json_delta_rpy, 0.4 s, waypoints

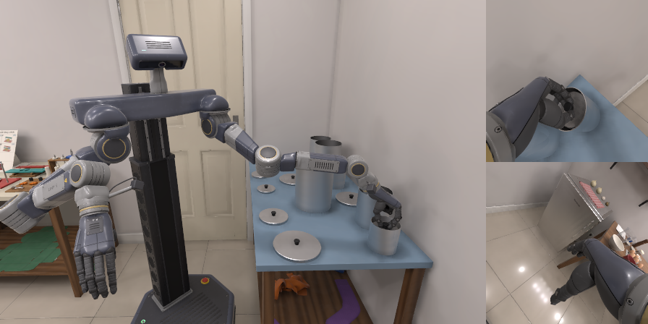R 373 -342 944, 0 0 -100, 94 -34 0, 96, tips 15 -12 123, 21 106 124, 4 106 125, -13 107 122, -28 104 102. L 709 453 859, 2 -1 -100, -82 -58 -1, 12, tips 14 -33 124, 23 -59 125, 6 -60 125, -10 -43 56, -22 -42 51. Base. Camera 946 -443 1378, -69 64 -33, 69 73 -3

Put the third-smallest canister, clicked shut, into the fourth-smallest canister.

{"right": {"position": {"x": 0.4, "y": 0.2, "z": 0.1}, "thumb": {"thumb_x": -0.1, "thumb_y": 0.0, "thumb_z": 0.0}}, "left": {"position": {"x": -0.2, "y": -0.8, "z": -4.5}, "rotation": {"roll": 0.7, "pitch": 1.0, "yaw": 0.0}, "grip": 0.21, "thumb": {"thumb_x": 0.1, "thumb_y": 4.9, "thumb_z": 0.0}, "index": {"index_x": 0.2, "index_y": -4.6, "index_z": 0.1}, "middle": {"middle_x": -0.1, "middle_y": -4.9, "middle_z": 0.3}, "ring": {"ring_x": -0.1, "ring_y": -0.3, "ring_z": -0.2}, "little": {"little_x": 0.5, "little_y": 0.5, "little_z": 0.3}}, "base": {"forward": 0.0, "left": 0.3, "turn_left": 0.0}}
